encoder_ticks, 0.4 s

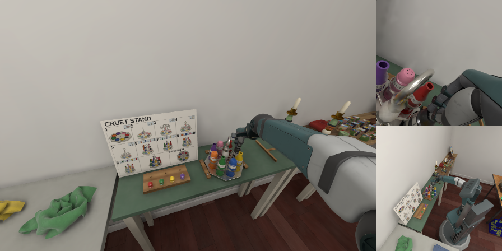R joints -21 7 102 33 0, 561 207 129, 1 1 -100, 94 35 1, 0, tips 15 43 124, 24 51 125, 6 50 124. Torso joints 399. Base. Camera 16 213 571, 74 38 -55, 46 -89 0
1811,2131,3205,2427,2051,0,15,43,124,24,51,125,6,50,124,399,0,0,2048

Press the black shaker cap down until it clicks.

1811,2128,3187,2455,2049,0,15,49,122,23,48,124,6,48,123,399,0,0,2048
